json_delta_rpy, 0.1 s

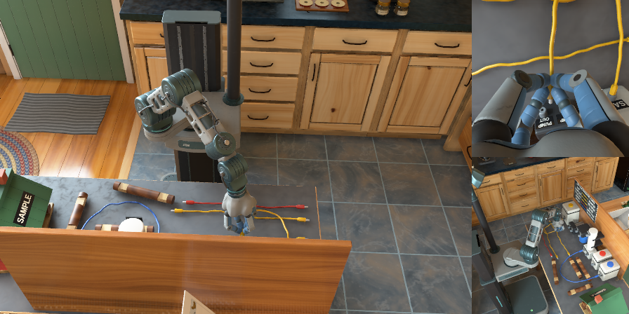R 546 204 88, 15 14 -98, 81 55 20, 7, tips 0 -11 159, 11 0 158, 0 15 156, -16 0 156. Base. Camera 1458 169 1401, -68 0 -73, -1 100 1

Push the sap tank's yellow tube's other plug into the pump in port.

{"arm": {"position": {"x": 7.5, "y": 6.2, "z": -4.2}, "rotation": {"roll": -1.7, "pitch": 1.8, "yaw": 2.0}, "grip": 0.00}}
